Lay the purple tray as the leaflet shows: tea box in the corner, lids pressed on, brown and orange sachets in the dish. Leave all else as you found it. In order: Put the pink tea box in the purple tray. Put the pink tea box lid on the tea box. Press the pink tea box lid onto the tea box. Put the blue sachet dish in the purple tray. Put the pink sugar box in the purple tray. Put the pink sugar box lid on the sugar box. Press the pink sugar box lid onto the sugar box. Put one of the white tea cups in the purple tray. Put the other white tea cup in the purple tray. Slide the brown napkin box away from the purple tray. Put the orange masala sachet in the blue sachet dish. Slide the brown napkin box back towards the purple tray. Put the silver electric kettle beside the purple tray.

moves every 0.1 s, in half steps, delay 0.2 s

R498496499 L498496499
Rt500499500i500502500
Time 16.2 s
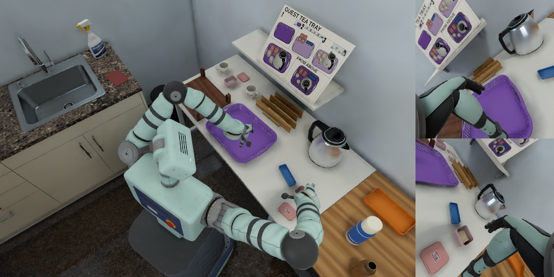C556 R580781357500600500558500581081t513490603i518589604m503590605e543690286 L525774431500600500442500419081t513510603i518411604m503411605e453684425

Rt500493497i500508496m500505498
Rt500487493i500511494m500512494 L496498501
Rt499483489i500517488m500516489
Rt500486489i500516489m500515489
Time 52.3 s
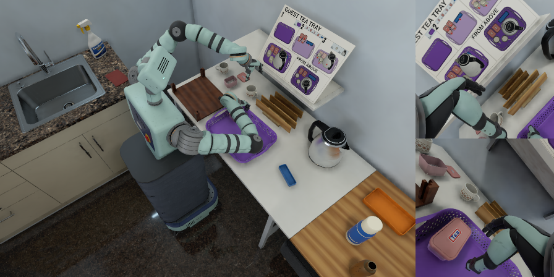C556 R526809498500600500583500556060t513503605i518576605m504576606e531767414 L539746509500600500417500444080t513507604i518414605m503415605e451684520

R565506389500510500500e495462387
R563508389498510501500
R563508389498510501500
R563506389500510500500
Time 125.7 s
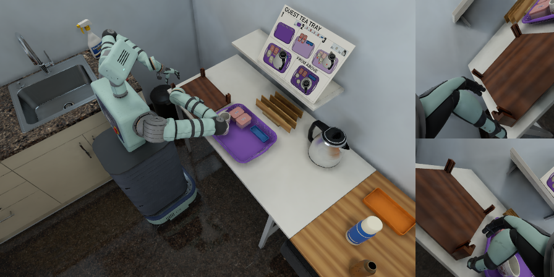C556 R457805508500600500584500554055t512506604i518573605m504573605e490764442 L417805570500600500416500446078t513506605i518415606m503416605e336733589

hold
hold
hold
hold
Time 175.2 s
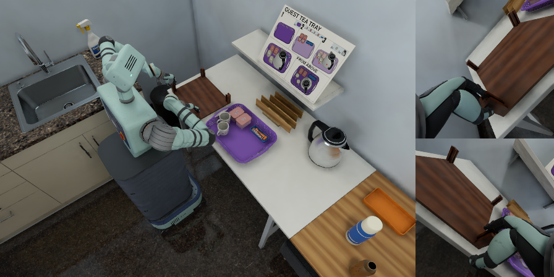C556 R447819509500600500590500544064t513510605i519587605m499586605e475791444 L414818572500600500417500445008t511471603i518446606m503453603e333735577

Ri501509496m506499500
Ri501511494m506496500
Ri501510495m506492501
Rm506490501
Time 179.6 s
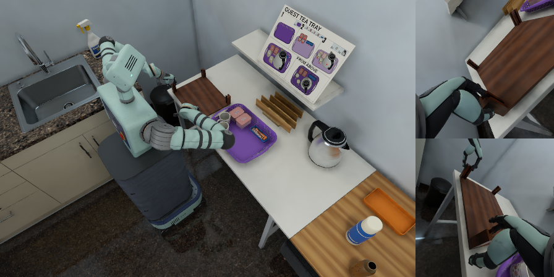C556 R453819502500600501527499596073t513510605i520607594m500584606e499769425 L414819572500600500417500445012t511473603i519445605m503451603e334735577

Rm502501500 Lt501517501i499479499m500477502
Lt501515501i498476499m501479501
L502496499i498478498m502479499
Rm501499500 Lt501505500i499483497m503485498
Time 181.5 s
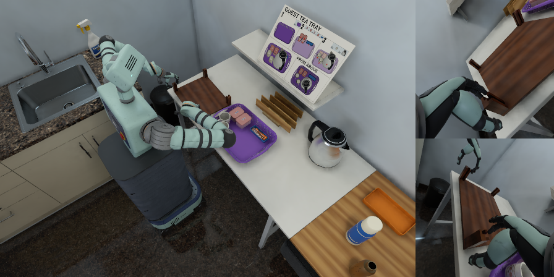C556 R456814503500600501527499596074t513510605i520607594m504585605e501766426 L416815573500600500417500445054t513494605i518427605m503427605e334734577

R582470461500522500500e519460432 L530466516
R605480447500526500500 L522478510
R609482446500526500500 L511486503
R600482449500526500500
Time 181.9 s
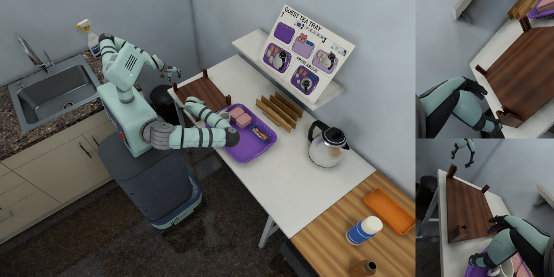C556 R467805498500600500536500593074t513510605i520607594m504585605e505756417 L421807576500600500417500445054t513494605i518427605m503428605e336730578

R572488462498520501500
R544492478498512499500
R520494490
hold
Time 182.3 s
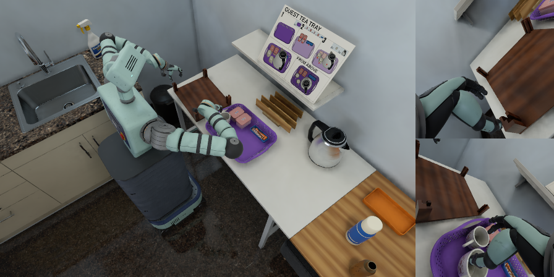C556 R488802488499600500552501585074t513510605i520607594m504585605e506748400 L423805577500600500417500445054t513494605i518427605m503428605e336730578

hold
hold
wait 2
L498498501
hold
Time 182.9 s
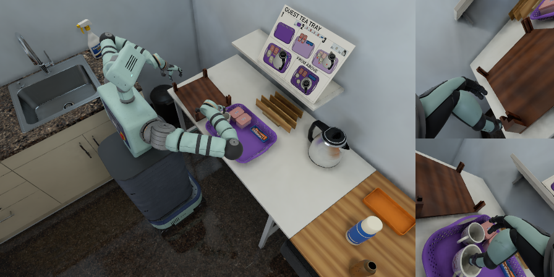C556 R490801487500600499554501584074t513510605i520607594m504585605e506747398 L423805577500600500417500445054t513494605i518427605m503428605e336730578

hold
L499498498
hold
B500500499
B501497491
B503491477
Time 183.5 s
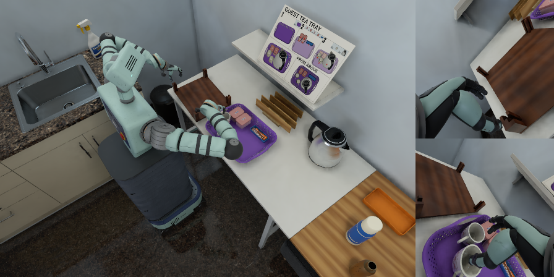C556 R490801487500600499554501584074t513510605i520607594m504585605e506747398 L423806577500600500417500445054t513494605i518427605m503428605e336730578

B505485461
B506481447
B506477438
B507475433
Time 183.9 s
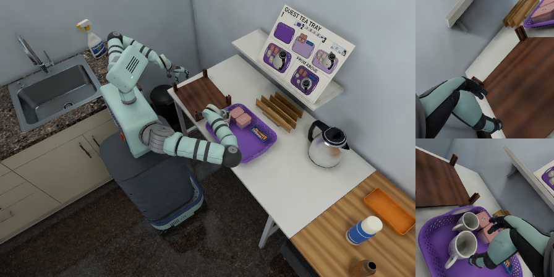C556 R497801475500600499561501579074t513510605i520607594m504585605e505747388 L437806571500600500412500452054t513494605i518427605m503428605e348730579

B507475433
B506478438
R496496501 B505481447
B505485460
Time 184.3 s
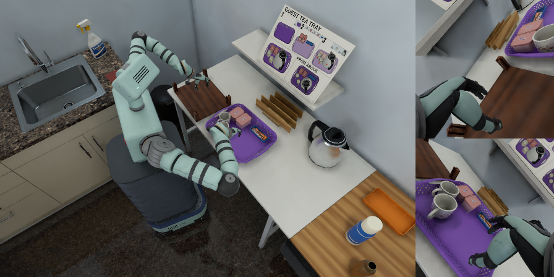C556 R509802444499600499576501565074t513510605i520607594m504585605e499747358 L469806550500600500404500471054t513494605i518427605m503428605e383730576

B503491476
B501497489
B503497488
B507493475
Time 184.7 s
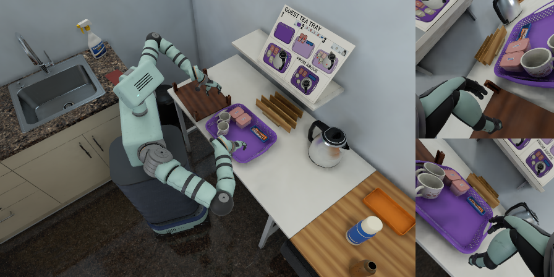C556 R512802427499600500582501557074t513510605i520607594m504585605e491747341 L484806536500600500402500481054t513494605i518427605m503428605e404730571

B510488458
B513484445
B515481437
B516480434
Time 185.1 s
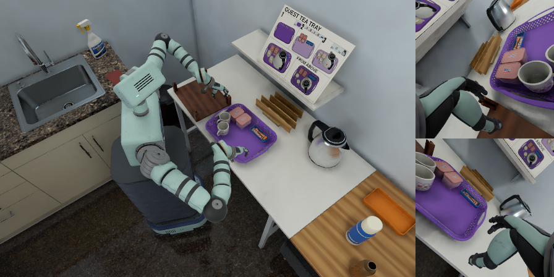C556 R514801415499600499587501548074t513510605i520607594m504585605e487747331 L497806527500600499400500491054t513494605i518427605m503428605e418730568

B515480434
B514482440
B512485449
B509489463
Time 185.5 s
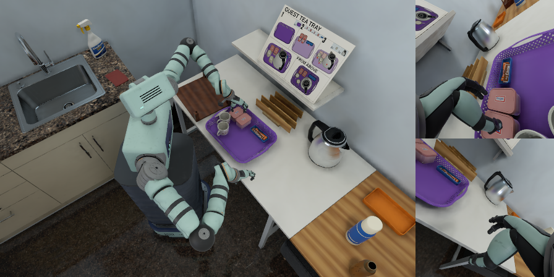C556 R517802384499600500595501530074t513510605i520607594m504585605e473747309 L522806497500600500401500511054t513494605i518427605m503428605e452730555

B505494479
B502498490
B504498486
B510495471
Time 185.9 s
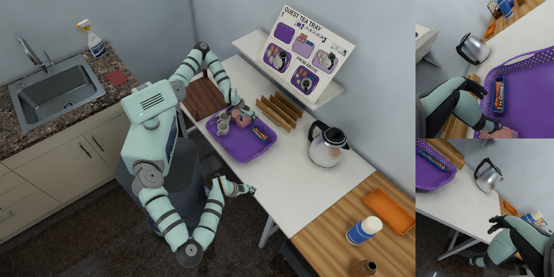C556 R515802369499600500598501521074t513510605i520607594m504585605e463747297 L532806481500600500402500521054t513494605i518427605m503428605e471730544

B516492455
B520489443
B522487436
B523487434
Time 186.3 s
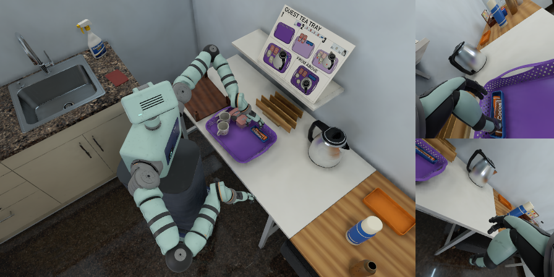C556 R513801357499600499599501510074t513510605i520607594m504585605e456747291 L541806467500600500405500531054t513494605i518427605m503428605e485730536

B522488436
B519489442
B516491453
B511494468
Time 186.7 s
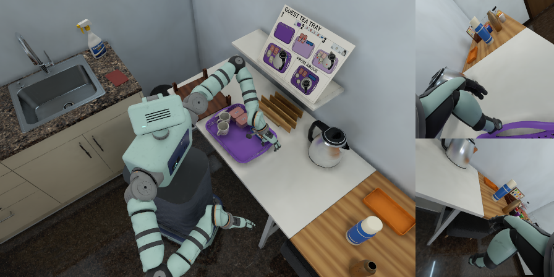C556 R508802330499600500600501491074t513510605i520607594m504585605e438747278 L557806432500600500413500549054t513494605i518427605m503428605e515730513

B505497484
hold
hold
hold
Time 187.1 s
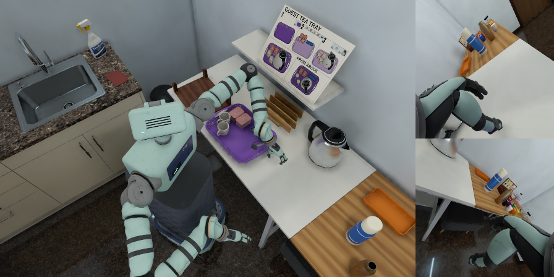C556 R504802320499600500598501482074t513510605i520607594m504585605e428747273 L561806417500600500417500556054t513494605i518427605m503428605e529730498

hold
hold
hold
hold
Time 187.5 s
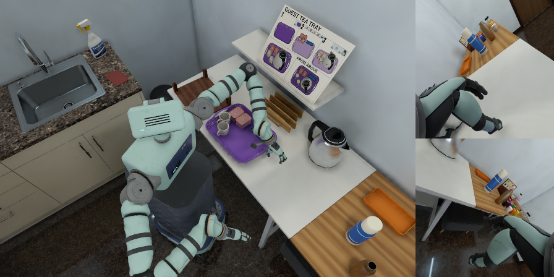C556 R504801321499600500598501482074t513510605i520607594m504585605e428747273 L561806418500600500417500556054t513494605i518427605m503428605e529730498

hold
hold
L504496505505506503500t500501500i500499500m500499500
L511496509514514506500t500506500i500494500m500494500
